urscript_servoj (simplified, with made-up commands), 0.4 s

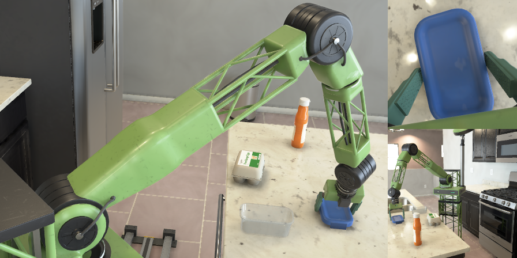R joints 15 55 102 -106 -25 -128, 930 -123 23, 34 34 -88, 70 -71 0, 104. Torso joints 816. Base. Camera -353 -825 911, 61 67 -42, 76 -65 6
servoj([0.2538, 0.9587, 1.7821, -1.8496, -0.4430, -2.2391])
rq_move(1)
set_torso([0.816])
set_base([0.000, 0.000, 0.0000])

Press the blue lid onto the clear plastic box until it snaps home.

rq_move(44)
